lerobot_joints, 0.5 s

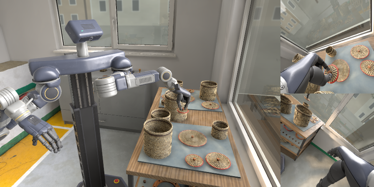R joints 82 64 -50 119 95 -99 -15, 360 -279 262, 2 3 -100, 71 70 3, 96, tips 15 -12 123, 21 106 124, 4 106 125, -13 107 122, -28 104 102. L joints -37 99 80 111 -101 -57 -1, 410 420 259, 1 3 -100, -27 -96 -3, 2, tips 16 -34 124, 16 -57 125, 7 -45 63, -10 -43 56, -22 -42 51. Torso joints 633. Base. Camera 1103 -286 752, -79 48 -39, 53 85 -1
{"right_j1.pos": 82.2, "right_j2.pos": 63.7, "right_j3.pos": -50.2, "right_j4.pos": 118.8, "right_j5.pos": 94.6, "right_j6.pos": -98.7, "right_j7.pos": -15.2, "right_grip.pos": 100, "right_thumb_x.pos": 15.0, "right_thumb_y.pos": -12.0, "right_thumb_z.pos": 123.1, "right_index_x.pos": 21.1, "right_index_y.pos": 105.7, "right_index_z.pos": 124.2, "right_middle_x.pos": 4.0, "right_middle_y.pos": 106.3, "right_middle_z.pos": 125.3, "right_ring_x.pos": -12.5, "right_ring_y.pos": 106.7, "right_ring_z.pos": 121.6, "right_little_x.pos": -28.1, "right_little_y.pos": 104.4, "right_little_z.pos": 102.2, "left_j1.pos": -37.2, "left_j2.pos": 99.0, "left_j3.pos": 80.2, "left_j4.pos": 111.2, "left_j5.pos": -101.4, "left_j6.pos": -56.8, "left_j7.pos": -1.0, "left_grip.pos": 2, "left_thumb_x.pos": 15.5, "left_thumb_y.pos": -33.7, "left_thumb_z.pos": 124.1, "left_index_x.pos": 15.9, "left_index_y.pos": -56.6, "left_index_z.pos": 125.5, "left_middle_x.pos": 6.6, "left_middle_y.pos": -44.9, "left_middle_z.pos": 62.5, "left_ring_x.pos": -9.9, "left_ring_y.pos": -42.7, "left_ring_z.pos": 55.6, "left_little_x.pos": -21.9, "left_little_y.pos": -42.0, "left_little_z.pos": 50.7, "t1.pos": 632.6, "forward.pos": 0.0, "left.pos": 0.0, "turn_left.pos": 0.0}

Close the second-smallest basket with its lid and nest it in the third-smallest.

{"right_j1.pos": 82.1, "right_j2.pos": 64.2, "right_j3.pos": -49.8, "right_j4.pos": 120.2, "right_j5.pos": 94.9, "right_j6.pos": -98.7, "right_j7.pos": -13.6, "right_grip.pos": 100, "right_thumb_x.pos": 14.9, "right_thumb_y.pos": -12.0, "right_thumb_z.pos": 123.1, "right_index_x.pos": 21.1, "right_index_y.pos": 105.6, "right_index_z.pos": 124.3, "right_middle_x.pos": 3.9, "right_middle_y.pos": 106.3, "right_middle_z.pos": 125.3, "right_ring_x.pos": -12.6, "right_ring_y.pos": 106.7, "right_ring_z.pos": 121.6, "right_little_x.pos": -28.1, "right_little_y.pos": 104.3, "right_little_z.pos": 102.2, "left_j1.pos": -36.0, "left_j2.pos": 99.7, "left_j3.pos": 80.7, "left_j4.pos": 111.7, "left_j5.pos": -100.5, "left_j6.pos": -56.3, "left_j7.pos": -2.8, "left_grip.pos": 0, "left_thumb_x.pos": 17.7, "left_thumb_y.pos": -48.6, "left_thumb_z.pos": 119.1, "left_index_x.pos": 18.1, "left_index_y.pos": -42.2, "left_index_z.pos": 120.1, "left_middle_x.pos": 6.6, "left_middle_y.pos": -44.8, "left_middle_z.pos": 63.1, "left_ring_x.pos": -10.1, "left_ring_y.pos": -42.5, "left_ring_z.pos": 55.7, "left_little_x.pos": -21.6, "left_little_y.pos": -42.0, "left_little_z.pos": 50.7, "t1.pos": 632.7, "forward.pos": -31.7, "left.pos": 37.0, "turn_left.pos": 5.1}
